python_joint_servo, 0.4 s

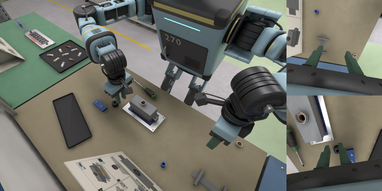R joints 112 22 -93 97 90 -87 -15, 480 -62 958, 0 0 -100, 100 0 0, 23. L joints 128 62 -93 109 101 -98 -43, 450 329 1072, 0 0 -100, -100 1 0, 60. Torso joints 449. Base. Camera 731 288 1504, -47 -41 -78, -65 76 -1
right.servo_j([1.948, 0.385, -1.628, 1.688, 1.563, -1.515, -0.266])
right.gripper.move(0.023)
left.servo_j([2.227, 1.089, -1.628, 1.911, 1.758, -1.710, -0.748])
left.gripper.move(0.060)
torso.move(0.449)
base.move(0.000, 0.000, 0.000)

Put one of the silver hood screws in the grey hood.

right.servo_j([1.863, 0.511, -1.653, 1.574, 1.493, -1.448, -0.497])
